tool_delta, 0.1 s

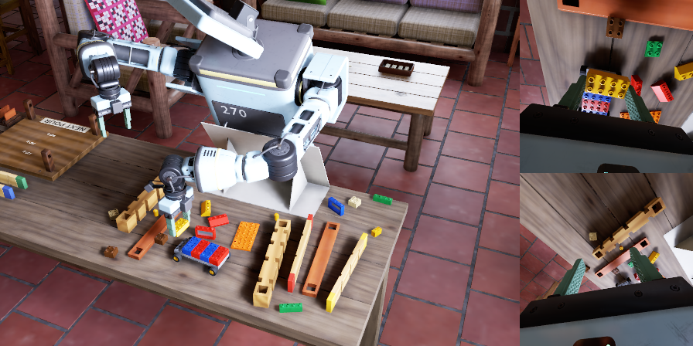R -480 934 1557, -3 100 0, 79 2 62, 75. L -271 1144 1325, -1 100 0, 50 0 87, 63. Base. Camera 1244, -1 58 81, 100 2 0

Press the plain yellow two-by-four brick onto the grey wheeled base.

R499500500 L514491501501500499490
